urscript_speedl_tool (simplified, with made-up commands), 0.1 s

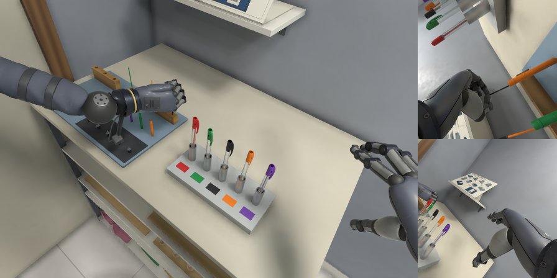R 258 313 209, -5 68 73, -5 -73 68, 96, tips 15 -12 123, 21 106 124, 4 106 125, -13 107 122, -28 104 102. L -63 430 589, 27 19 94, -96 0 28, 0, tips 18 -39 106, 19 -52 108, 7 -43 70, -10 -40 63, -21 -39 56. Base. Camera 553, 6 72 69, 100 -8 0

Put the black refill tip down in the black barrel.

right: speedl(in_tool([0.000, 0.000, 0.000, 0.00, 0.00, 0.00]), a=5)
right: rq_move(0)
right: set_thumb([0.000, 0.000, 0.000])
right: set_index([0.000, 0.000, 0.000])
right: set_middle([0.000, 0.000, 0.000])
right: set_ring([0.000, 0.000, 0.000])
right: set_little([0.000, 0.000, 0.000])
left: speedl(in_tool([-0.109, -0.014, -0.025, 0.00, 0.00, 0.00]), a=5)
left: rq_move(255)
left: set_thumb([0.000, 0.000, 0.000])
left: set_index([0.000, 0.000, 0.000])
left: set_middle([0.000, 0.000, 0.000])
left: set_ring([0.000, 0.000, 0.000])
left: set_little([0.000, 0.000, 0.000])
set_base([0.000, 0.000, 0.00])
